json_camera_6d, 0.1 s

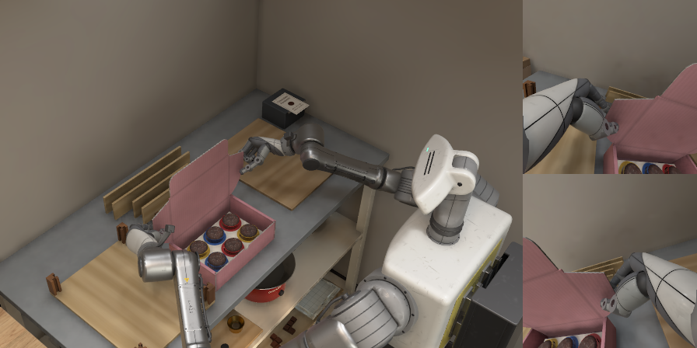R -64 -22 2018, -69 73 -1, -59 -56 59, 5, tips 16 33 134, 17 62 136, 7 47 80, -11 43 72. L -283 153 1810, 31 -8 95, 91 30 -28, 3, tips 16 -38 134, 17 -67 135, 7 -47 80, -11 -44 71. Base. Camera 1501, 4 -74 -67
{"right": {"position": [-0.064, -0.022, 2.018], "rotation": [-0.422, -0.405, -0.811, -0.591, -0.556, 0.585], "gripper": 0.005, "thumb": [0.016, 0.033, 0.134], "index": [0.017, 0.062, 0.136], "middle": [0.007, 0.047, 0.080], "ring": [-0.011, 0.043, 0.072]}, "left": {"position": [-0.283, 0.153, 1.810], "rotation": [0.262, -0.950, -0.171, 0.913, 0.301, -0.276], "gripper": 0.003, "thumb": [0.016, -0.038, 0.134], "index": [0.017, -0.067, 0.135], "middle": [0.007, -0.047, 0.080], "ring": [-0.011, -0.044, 0.071]}, "base": [0.000, 0.000, 0.000]}

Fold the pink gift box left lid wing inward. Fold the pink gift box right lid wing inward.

{"right": {"position": [-0.064, -0.022, 2.018], "rotation": [-0.422, -0.405, -0.811, -0.591, -0.556, 0.585], "gripper": 0.000, "thumb": [0.016, 0.037, 0.134], "index": [0.018, 0.056, 0.136], "middle": [0.007, 0.047, 0.080], "ring": [-0.011, 0.043, 0.072]}, "left": {"position": [-0.283, 0.153, 1.810], "rotation": [0.261, -0.950, -0.172, 0.913, 0.301, -0.276], "gripper": 0.000, "thumb": [0.017, -0.042, 0.134], "index": [0.017, -0.063, 0.135], "middle": [0.006, -0.047, 0.080], "ring": [-0.011, -0.044, 0.072]}, "base": [0.000, 0.000, 0.000]}
